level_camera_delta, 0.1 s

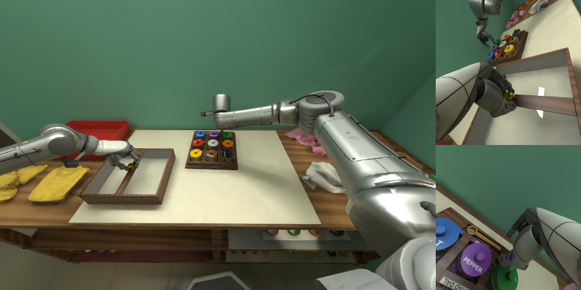R 20 474 689, 9 99 9, 1 -9 100, 31, tips 13 16 133, 16 80 135, 7 47 76, -11 44 68. L -361 468 390, 5 100 3, -81 6 -58, 14, tips 16 -35 134, 26 -67 135, 6 -65 135, -11 -43 67. Base. Camera 560, 0 67 74, 100 0 0

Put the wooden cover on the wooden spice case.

R531467481498498501502t500501501i500504500m500500503r500499503 L500499500500500500486t503471488i497516495m500514494r500500497 B500500500
